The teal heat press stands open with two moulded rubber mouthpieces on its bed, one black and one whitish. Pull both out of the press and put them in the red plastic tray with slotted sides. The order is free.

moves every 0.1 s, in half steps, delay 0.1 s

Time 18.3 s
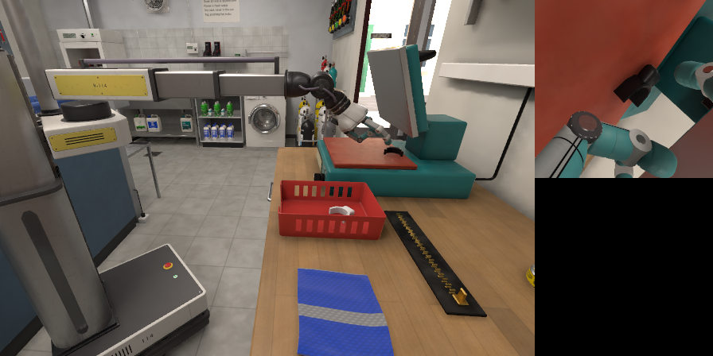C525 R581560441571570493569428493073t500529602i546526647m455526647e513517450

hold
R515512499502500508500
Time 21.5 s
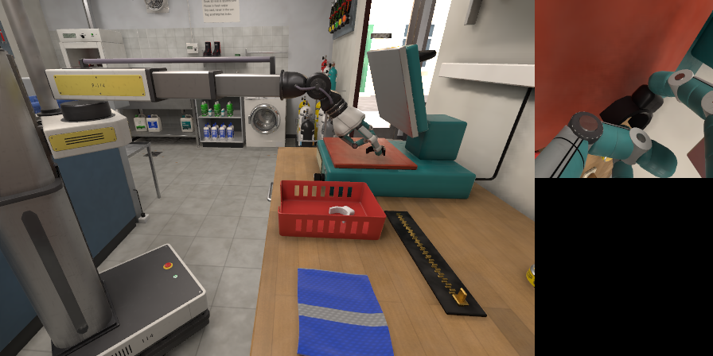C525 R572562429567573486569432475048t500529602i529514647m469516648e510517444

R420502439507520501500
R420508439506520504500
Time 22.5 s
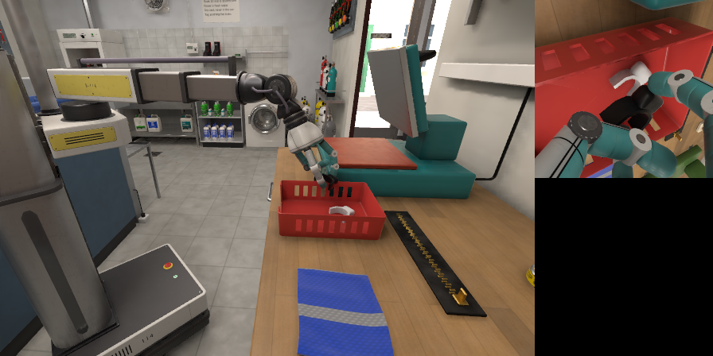C525 R531571398540588475567453442047t500529602i529514647m470516648e483517424

R458516473505514520500
R470510479503510516500
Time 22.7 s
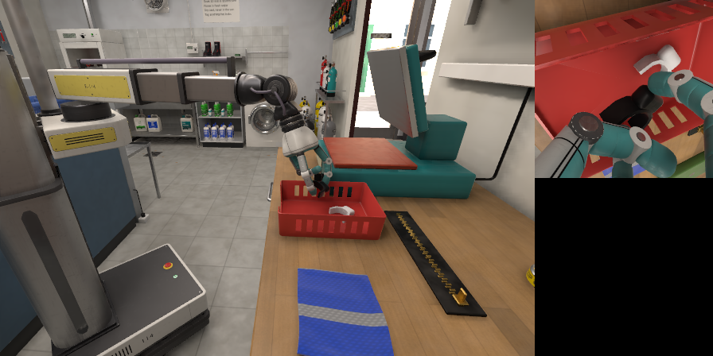C525 R525573394532591474566459437047t500529602i529514647m470516648e483517421

R483506488
R494502496500502504500
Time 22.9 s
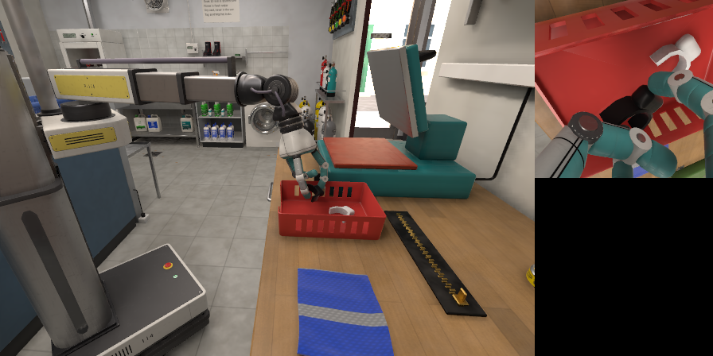C525 R522574392526593475566463434047t500529602i529514647m470516648e483517418

hold
hold
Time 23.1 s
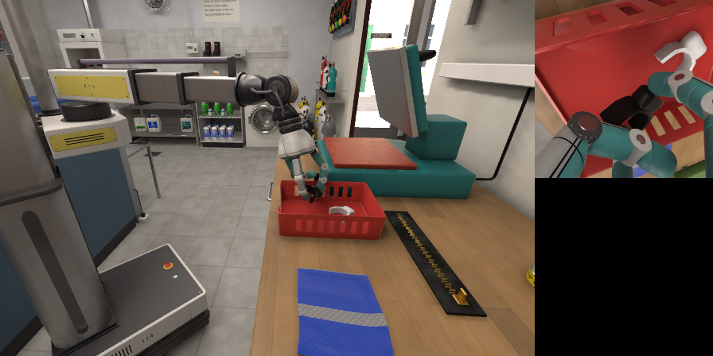C525 R522574392525593474566464434047t500529602i529514647m470516648e484517418

hold
R500508500e500508500
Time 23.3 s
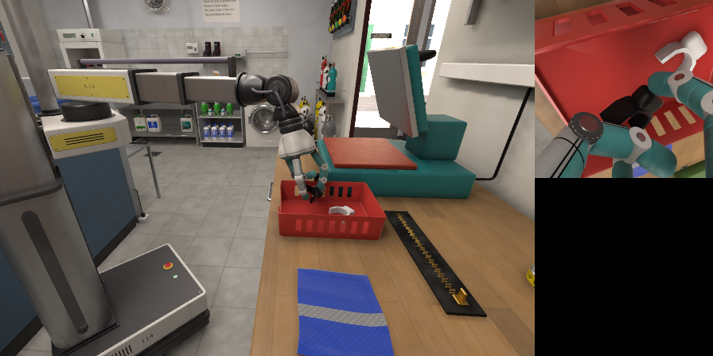C525 R522574392525593474566464434047t500528602i529514647m470516648e484517418

R500526500e500526500
R500542500e501540497
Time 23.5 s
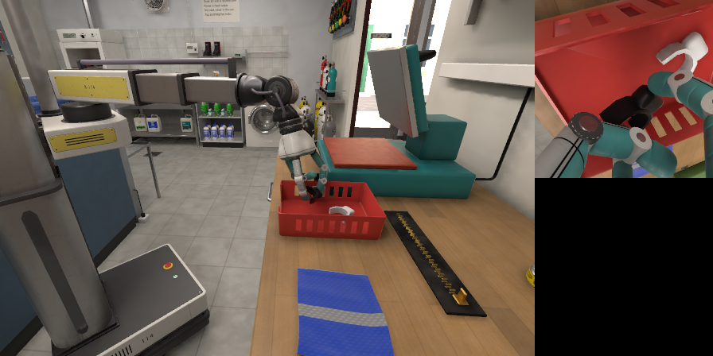C525 R522576392525593474566464434047t500529602i529514647m470516648e484518418

R500548500e500546500
R500542500e500542500
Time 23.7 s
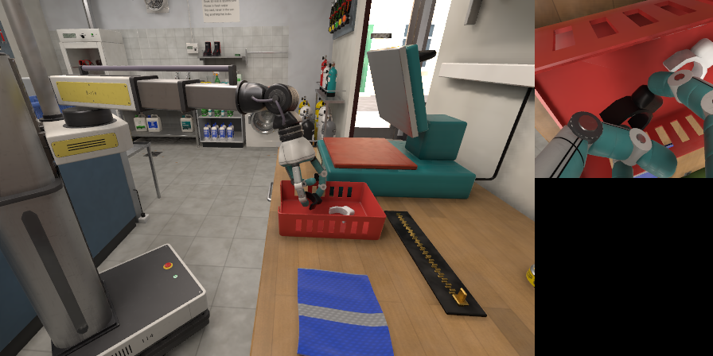C525 R522580392525593474566464434047t500529602i529514647m470516648e484522418

R500528500e500528500
hold
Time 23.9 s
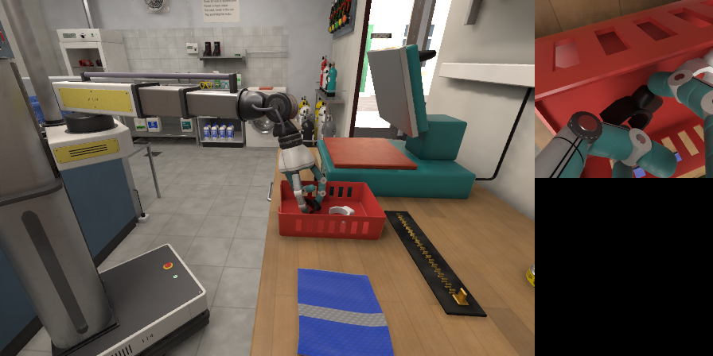C525 R522585392525593474566464434047t500529602i529514647m470516648e484527418

hold
hold
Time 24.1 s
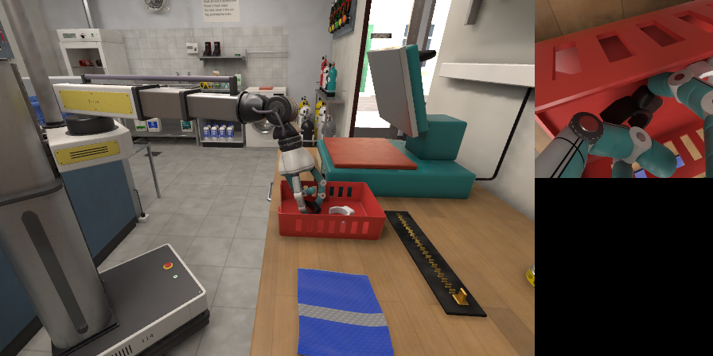C525 R522585392525593474566464434047t500529602i529514647m470516648e484528418

hold
Ri505503500m495503500
Ri514508501m485509501
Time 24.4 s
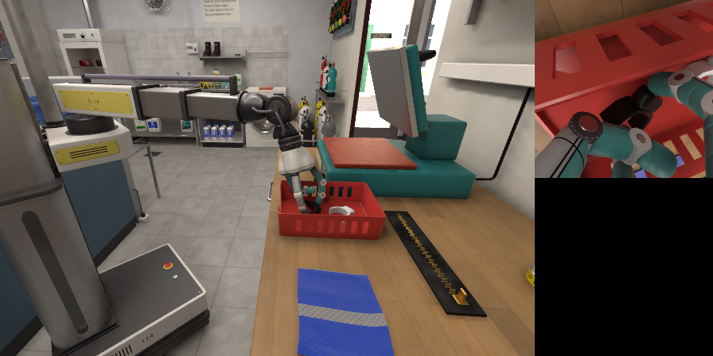C525 R522585392525593474566464434047t500529602i529514647m470516648e484528418

Ri516509501m483510501
Ri514509500m486508499
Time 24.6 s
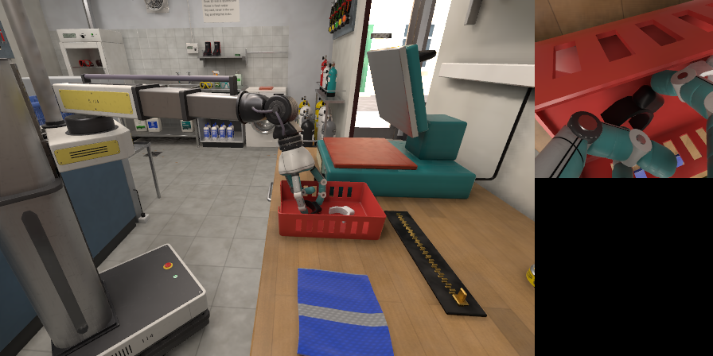C525 R522585392525593474566464434055t500529602i533516648m465519649e484528418

Ri509507498m494504498
Ri503504498m500501498
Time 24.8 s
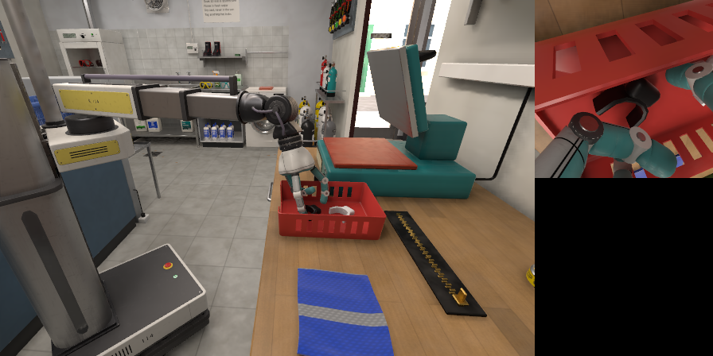C525 R522585392525593474566464434071t500529602i544522648m454525649e484528418

Ri500502499
Rm502500499
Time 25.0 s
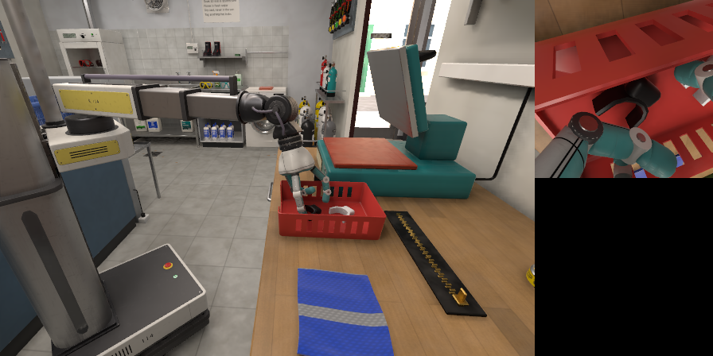C525 R522585392525593474566464434074t500529602i547526647m453526647e484528418

Ri499500500
hold
hold
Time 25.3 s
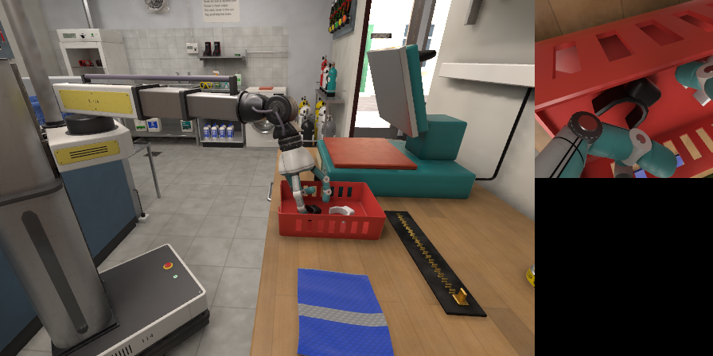C525 R522585392525593474566464434073t500529602i546526647m455526647e484528418

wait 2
R500492500e500492500
R500478500e500478500
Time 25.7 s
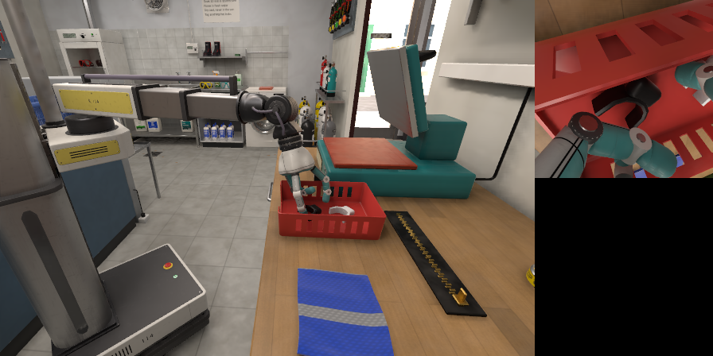C525 R522585392525593474566464434073t500529602i546526647m455526647e484528418

R500462500e498464501
R500448500e496456502
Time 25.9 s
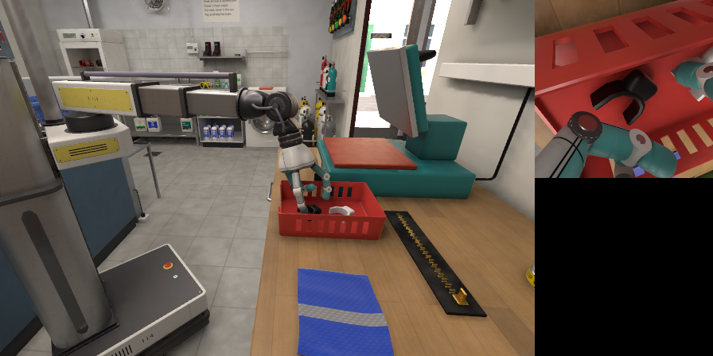C525 R522582392525593474566464434073t500529602i546526647m455526647e484526418

R500440500e494454505
R500442500e495454504
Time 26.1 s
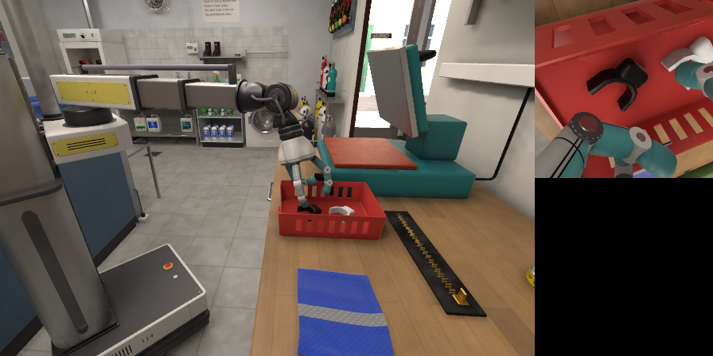C525 R522577392526593474566463434073t500528602i546526647m455526647e484521418

R500444500e496454502
R500446500e498454501
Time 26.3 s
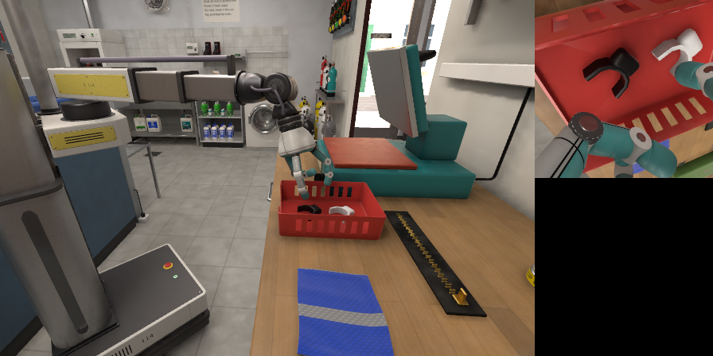C525 R522572392526593473566462435073t500529602i546526647m455526647e483516419

R500446500e498454501
R500444500e498454501
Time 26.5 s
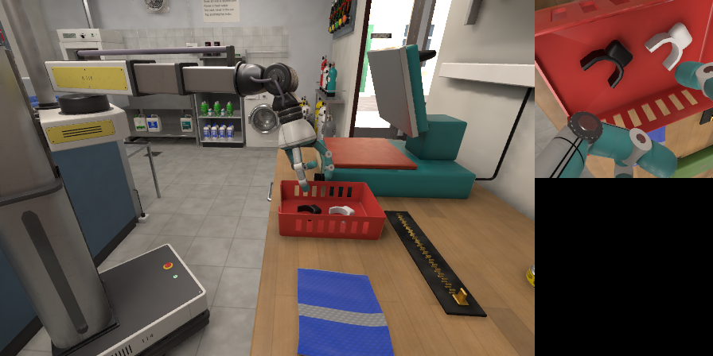C525 R522567392526593473566463435073t500529602i546526647m455526647e483511419

R500448500e500454500
R500458500e505456496
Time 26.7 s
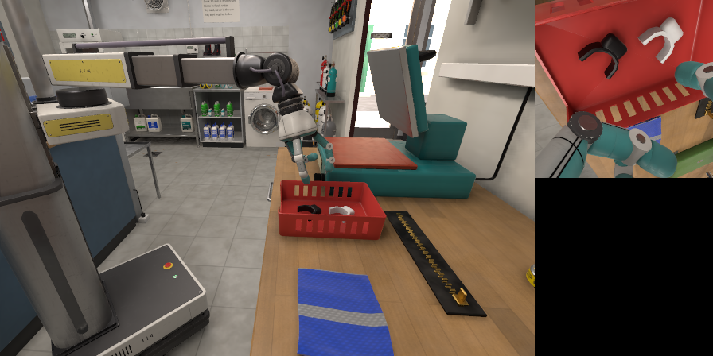C525 R522562392526593473566463435073t500529602i546526647m455526647e483506419

R500476500e503474496
hold
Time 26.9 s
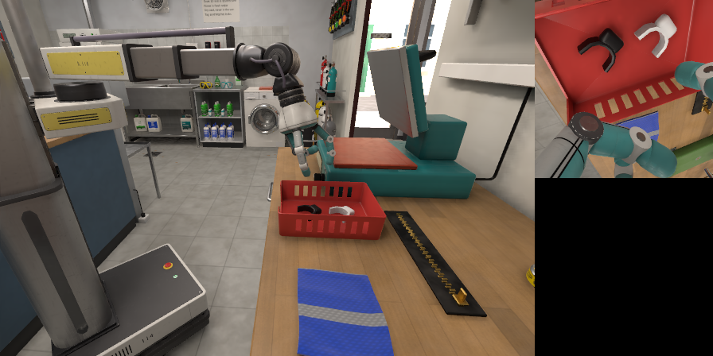C525 R522558392525593474566464434073t500529602i546526647m455526647e484501418

hold
R480500509t500483522i482490500m517490500
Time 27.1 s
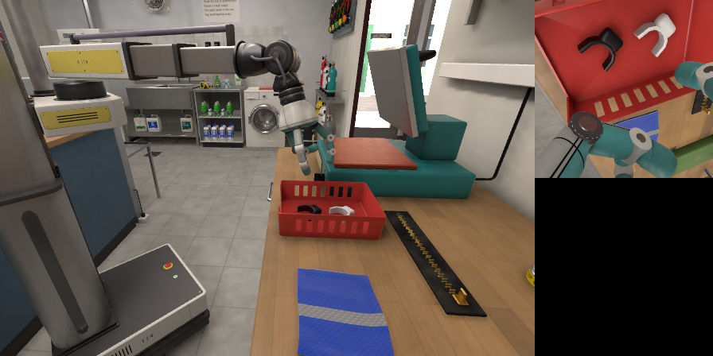C525 R522558392525593474566464434073t500529602i546526647m455526647e484500418

R458500520t500448542i485492500m514492500
R444498527t500437538i492496500m508496500
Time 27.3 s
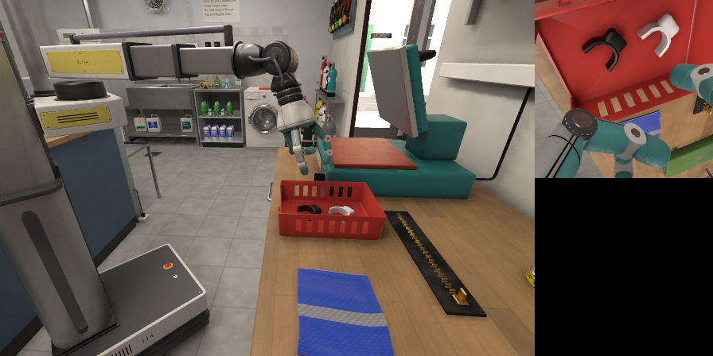C525 R520558393525593474566464434055t500520616i538522647m462522647e483500419

R442500528t500449521i503502500m497502500
R448500525t500469505i507504500m493504500
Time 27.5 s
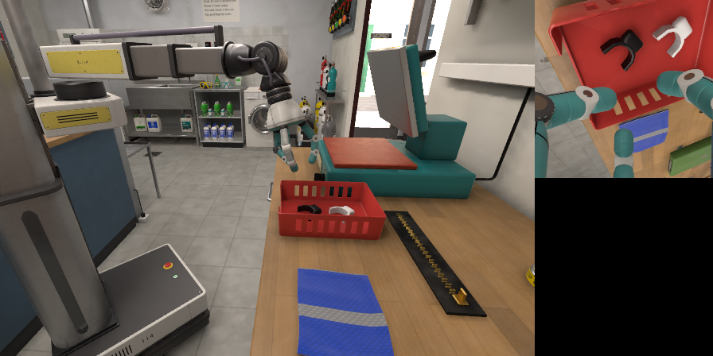C525 R514558396525593474566464434052t500475644i533519647m467519647e477500421

R458500520t500482501i509505500m491505500
R477500511t500487500i509505500m491505500
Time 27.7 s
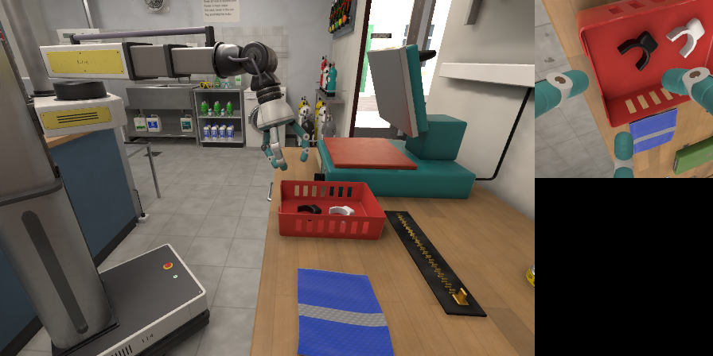C525 R508558399525593474566464434071t500457647i538522647m462522647e471500424

Rm493504500
hold
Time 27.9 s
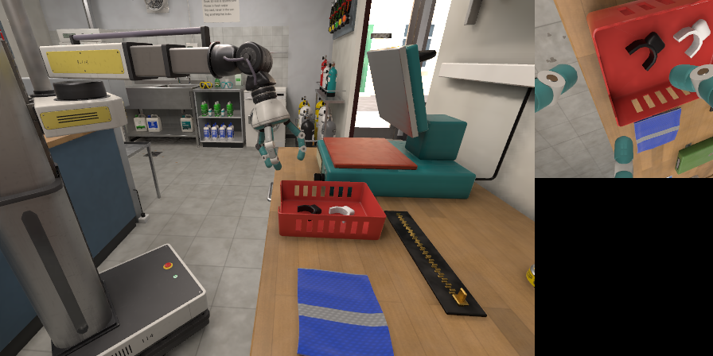C525 R506558400525593474566464434084t500449647i543525647m457525647e468500425

hold
hold
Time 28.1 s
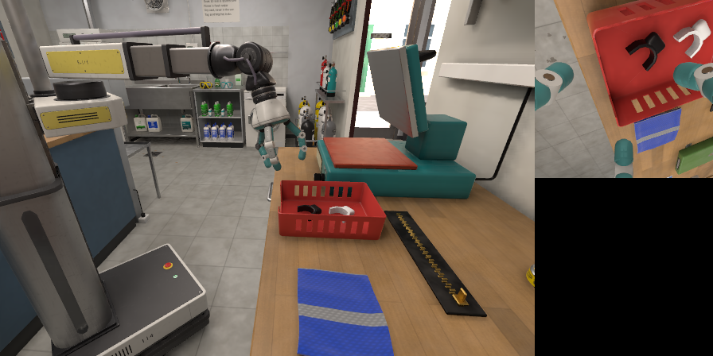C525 R506558399525593474566464434088t500448647i545526647m455526647e468500425

hold
hold
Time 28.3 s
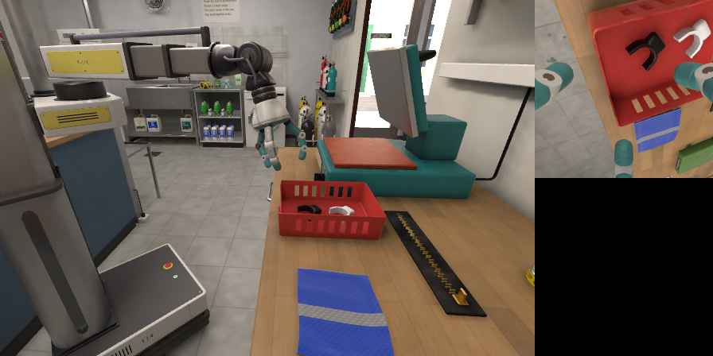C525 R506558399525593474566464434089t500448647i545526647m454526647e468500425

hold
hold
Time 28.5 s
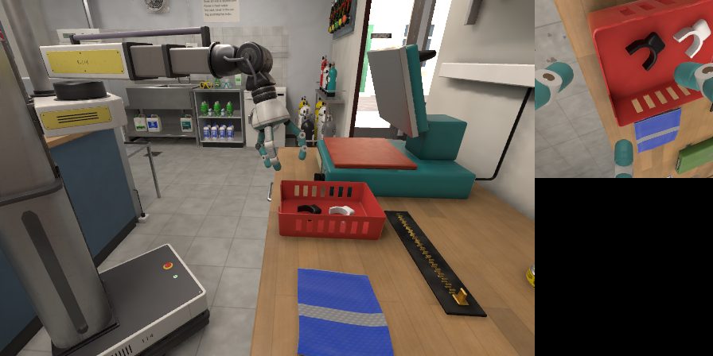C525 R506558399525593474566464434089t500448647i545526647m454526647e468500425

hold
hold
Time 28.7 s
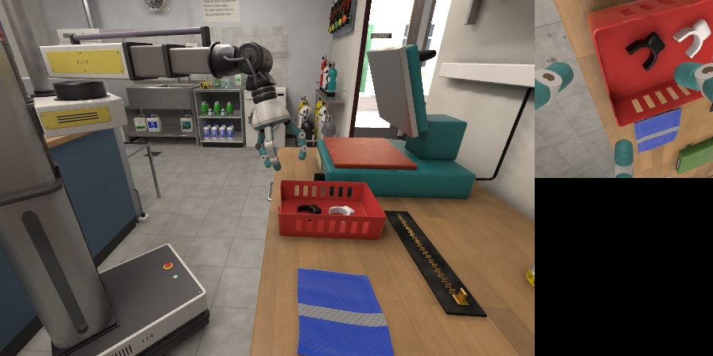C525 R506558399525593474566464434089t500448647i545526647m454526647e468500425

done
